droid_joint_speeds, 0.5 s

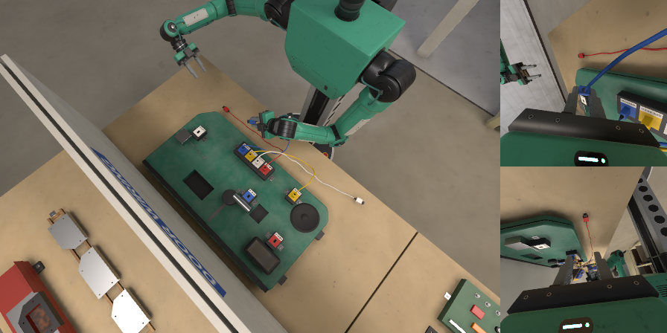R joints -18 60 25 105 -68 97 99, 389 -455 207, -2 75 -67, -100 -1 2, 42. L joints 4 -5 -28 127 -141 95 25, 387 -88 186, 7 -79 -61, 37 59 -72, 21. Torso joints 719. Base. Camera 788 293 1145, -23 -24 -94, -71 71 0

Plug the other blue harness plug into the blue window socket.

[0.00, 0.00, 0.00, 0.00, 0.00, 0.00, 0.00, 0.62, 0.49, 0.36, 0.18, -0.16, 0.38, 0.08, 1.47, 1.00, 0.001, 0.000, 0.000, 0.000]
